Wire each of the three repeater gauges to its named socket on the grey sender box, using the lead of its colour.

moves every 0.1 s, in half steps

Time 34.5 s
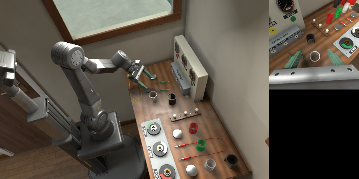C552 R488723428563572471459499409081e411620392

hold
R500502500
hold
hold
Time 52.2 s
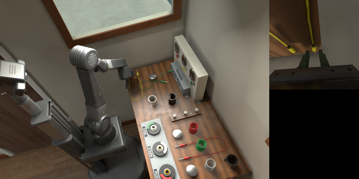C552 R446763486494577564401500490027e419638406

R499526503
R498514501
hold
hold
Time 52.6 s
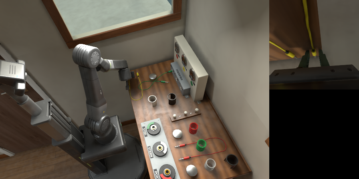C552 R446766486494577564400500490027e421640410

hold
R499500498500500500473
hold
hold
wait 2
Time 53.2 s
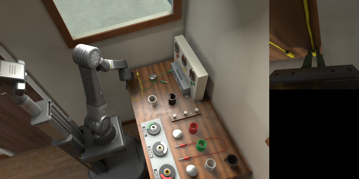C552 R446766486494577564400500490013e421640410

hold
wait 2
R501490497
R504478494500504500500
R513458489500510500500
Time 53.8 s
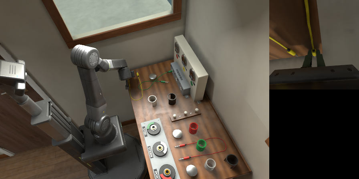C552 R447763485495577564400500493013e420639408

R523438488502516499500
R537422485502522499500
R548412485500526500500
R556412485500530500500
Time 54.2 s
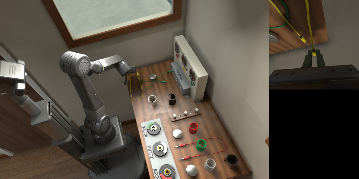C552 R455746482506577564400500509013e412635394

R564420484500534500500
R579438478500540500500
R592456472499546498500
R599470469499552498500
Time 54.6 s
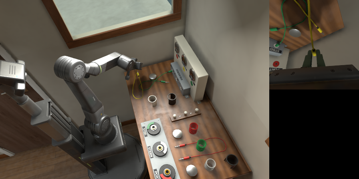C552 R473733477525577559408500539013e409634386

R605476467502554499500
R608480464502554499500
R610480463499556498500
R611480465499556498500
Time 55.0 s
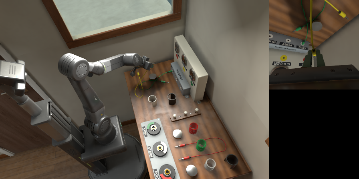C552 R496729470547577544431500573013e412634389

R608482464500556500500
R606486465500554500500
R601496467499550498500
R589518471499542498500
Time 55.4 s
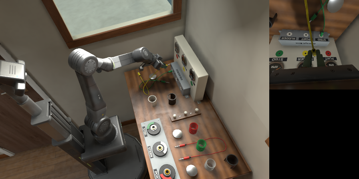C552 R518727462560577523463500593013e420636397

R577540477500534500500
R564550484500524500500
R552546490500516500500
R536530494
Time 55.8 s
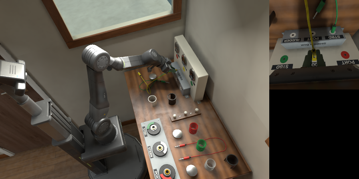C552 R532737460562577513479500598013e432641406

R523512498
hold
R499498498499502498500
hold
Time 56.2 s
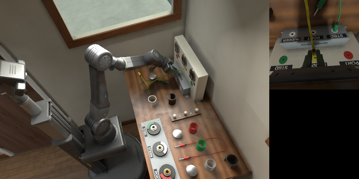C552 R534737460563577513480500598013e435642408

R497500499500500500500
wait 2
R499498498
hold
R502498499
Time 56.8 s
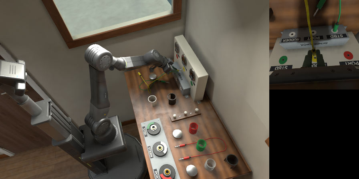C552 R534737460563577513480501598013e435642408

R506496500
R515496501
R522498503
R527498505
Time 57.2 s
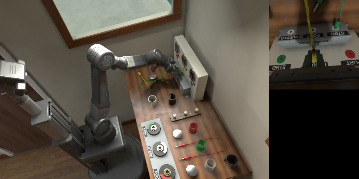C552 R538737460563577513480501598013e437643409

R532498506
R534498507
R539498508
R539498508
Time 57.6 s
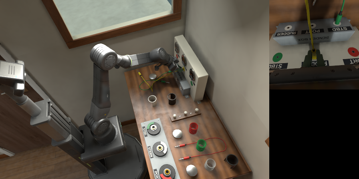C552 R543737462562578512480501598013e441645412

R529498505
hold
hold
R509498501
R497498499
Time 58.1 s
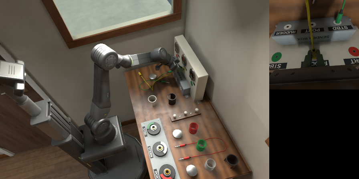C552 R543737462562578512480501598013e441645412

R497498497
R497498497
hold
hold
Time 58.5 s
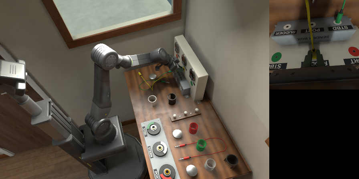C552 R543737462563577513480500598013e441645411

hold
R497498497502500499514
hold
hold
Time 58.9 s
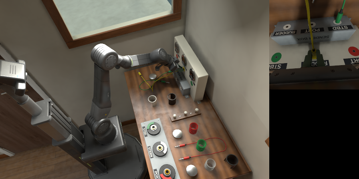C552 R543737462563577513480500598013e441645411

hold
R497496497
hold
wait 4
R497496499
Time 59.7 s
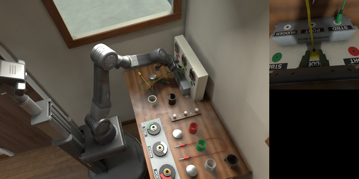C552 R543737461563577513480500598027e440645411

hold
hold
hold
R492486496
R482472496498500501500
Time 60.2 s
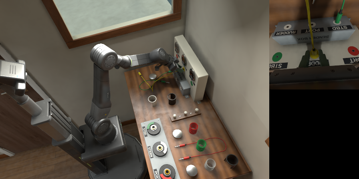C552 R542736461563577513480500598027e440644411

R466452495496496501500
R454436497492490503500
R442426504481476507500
R433428513471458514500
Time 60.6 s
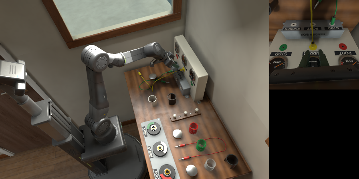C552 R535725461561578513474504596027e430640405

R422446525466444518500
R411472531465434521500
R403504536470426523500
R395526539474420524500
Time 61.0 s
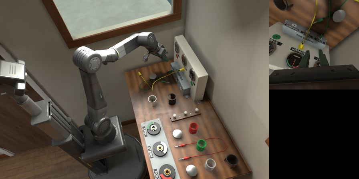C552 R517716467543589515434519573027e424638402

R391540540481416524500
R391542540487414524500
R395546539495414521500
R403552536500418519500
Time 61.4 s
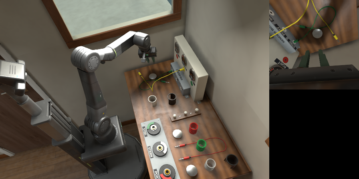C552 R491726478512597523401510509027e422638403

R417564529504432518500
R432576524507448513500
R443582520508460510500
R451580517507466508500
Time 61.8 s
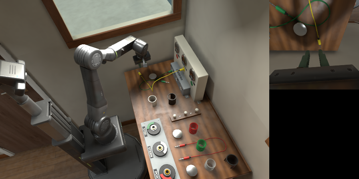C552 R475742484492596528406501467027e424640409

R463560511506474504500
R477536506503484503500
R489516500
R497504499
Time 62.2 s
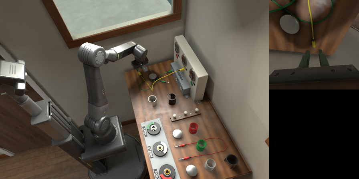C552 R470751486485595529411500455027e426642414

hold
hold
R500510500505500502500
R499522503512500504500
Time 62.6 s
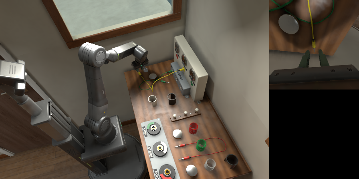C552 R470753486484594531411500455027e427642414

R498540505518498509500
R494552506521498512500
R496550506519500510500
R496540506513500506500
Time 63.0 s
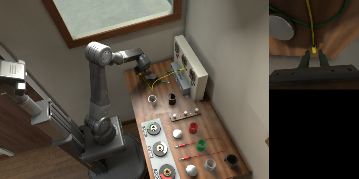C552 R469763488477587543411500454027e433645418

R496526501
R498514501
R497504499
hold
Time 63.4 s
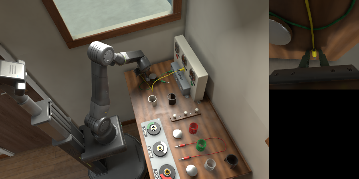C552 R469766489477587544411500454027e435646420

hold
R499498498500500500474
hold
hold
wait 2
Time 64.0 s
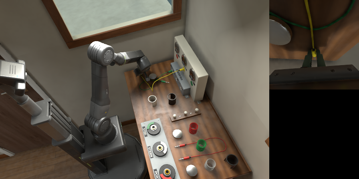C552 R469766489477587544411500454013e435646420

hold
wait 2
R501490496497502499500
R502478495495504498500
R504454492492506494500
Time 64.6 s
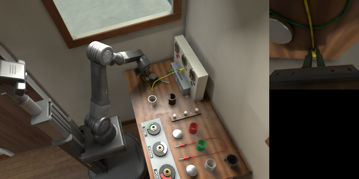C552 R469765488478587543411500455012e434645419

R503432490490510495500
R503412490492512496500
R504400492497510497500
R506392492497510499500
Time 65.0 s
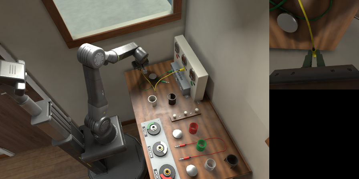C552 R470746487484591539407500462012e425640409

R506392492498512501500
R506392494498512501500
R504392494497512499500
R504392492497512499500
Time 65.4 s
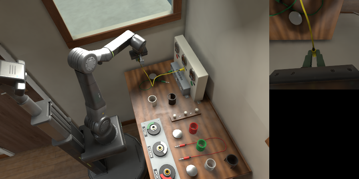C552 R471723486488591539404500471012e418636399

R504394492500512500500
R507404491500516500500
R512418485500524500500
R519444476500538500500
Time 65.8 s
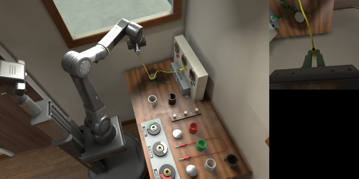C552 R473702483494592540401500484012e414635393

R527470467502550499500
R533488461504560499500
R536496458504566499500
R537500455504566499500
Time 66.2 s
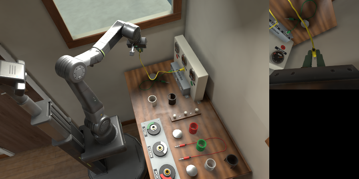C552 R480698476512591540404500528012e409634385

R540500452504564499500
R550500442504562499500
R558500431503558497500
R566500422502552495500
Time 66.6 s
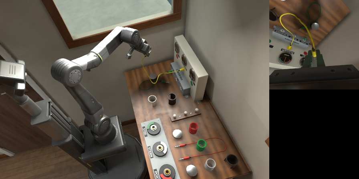C552 R490698463530589533427500568012e406634381

R572500415502550495500
R572502415503548497500
R569508420502546495500
R558528435501538496500
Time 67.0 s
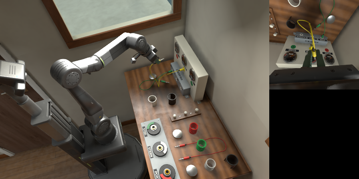C552 R504698447542588524452499588012e406634380

R544550455499528498500
R529574475499516498500
R521590486499510498500
R516596490500508500500
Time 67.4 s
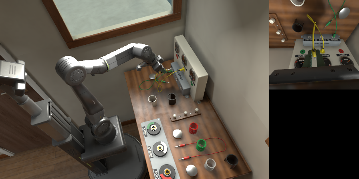C552 R513711439547587516469500595012e411634384

R514596493500506500500
R514596493500506500500
R514596491500506500500
R514596491501506497500
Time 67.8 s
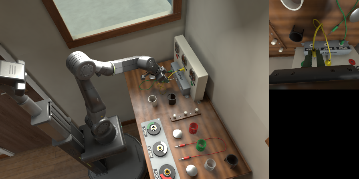C552 R517735437548587513474500597012e421635392

R514594493501506497500
R514588493500506500500
R515578495500506500500
R511554496
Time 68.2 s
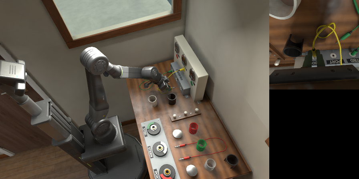C552 R520755436549587510479500598012e433640401

R506530498
R501510497
R499502498
R499498498500502500500
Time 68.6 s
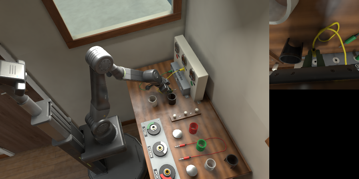C552 R521759435549587510479500598012e437641403

hold
hold
R511498502
R525496506
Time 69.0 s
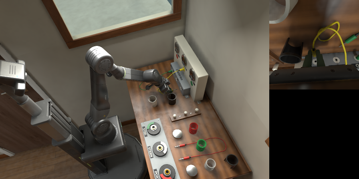C552 R522759435549587510480500598012e437641403

R532496506
R529498505
R527500503
R525498506
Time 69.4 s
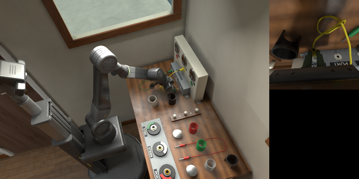C552 R529759437549587510480500598012e441643405

R527498505
R529498505
R536498506
R541498507
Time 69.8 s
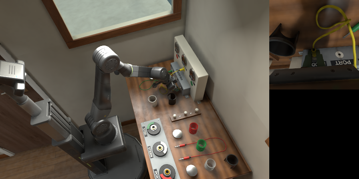C552 R533759438547588510480500598012e444645407

R536498506
hold
R520496503502500493500
hold
hold
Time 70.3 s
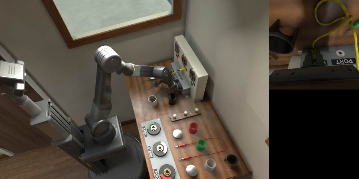C552 R535759438547588509480500598012e446646407

R509496501
R499496498
R497496497
hold
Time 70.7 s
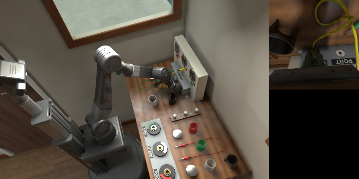C552 R535759438549587510480500598012e445645407

hold
R497496499499500498515
hold
hold
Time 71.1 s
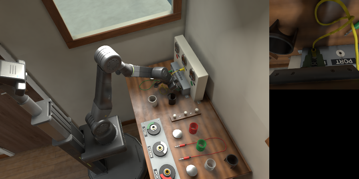C552 R535759438549587510480501598012e445645407

R497496497502500499500
hold
hold
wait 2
R491488499
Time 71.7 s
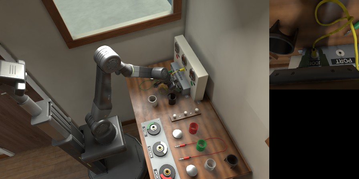C552 R534759438549586510480500598027e444645406

R482474496
R468454492496496499500
R457436492492490501500
R446424491481474500500
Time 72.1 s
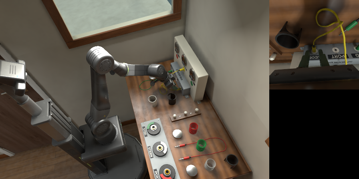C552 R528750437549587509476503597027e435641402

R443422495468458499500
R446434504457444498500
R457454517449434501500
R471478531443426501500
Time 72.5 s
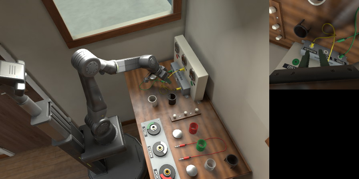C552 R517736438547588502441530575027e423636396

R480496541441422502500
R486504545439422502500
R489502546439422502500
R486502545439422502500
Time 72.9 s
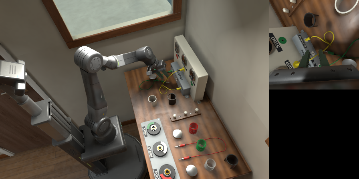C552 R514736448548587489413549511027e425638403

R486502545439424502500
R488504544438426505500
R488504544438428505500
R489514540440434504500
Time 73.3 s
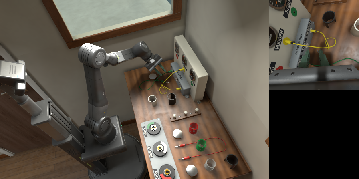C552 R511736458554581478426534442027e427642413

R490528533446440504500
R493552524455452503500
R494568513465464502500
R496562506477476502500
